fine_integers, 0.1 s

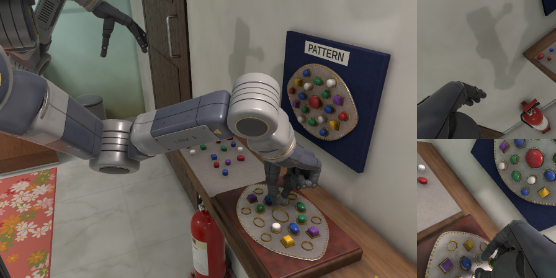R 514 -224 53, -4 -2 -100, 94 34 -4, 5, tips 15 30 125, 16 57 123, 6 43 74, -10 41 66, -21 39 60. L 332 342 232, 0 0 -100, -100 0 0, 96, tips 15 12 123, 21 -106 124, 4 -106 125, -13 -107 122, -28 -104 102. Base. Camera 227 -611 424, 31 83 -47, 93 -37 -4
51358,-22367,5333,-17935,-25567,621,489,1523,3008,12467,1634,5664,12277,649,4329,7447,-961,4056,6605,-2106,3939,5980,33165,34207,23160,-22203,22201,23,9600,1503,1200,12308,2111,-10566,12423,400,-10620,12530,-1254,-10691,12154,-2815,-10437,10222,0,0,0

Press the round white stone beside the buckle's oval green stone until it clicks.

50758,-22624,5056,-17729,-25309,1108,1443,1499,2930,12467,1332,7619,12785,644,4325,7453,-967,4038,6559,-2086,3941,5995,33350,34098,23181,-22209,22209,67,9600,1503,1200,12308,2110,-10566,12423,400,-10620,12530,-1254,-10691,12154,-2815,-10437,10222,-1,1,2
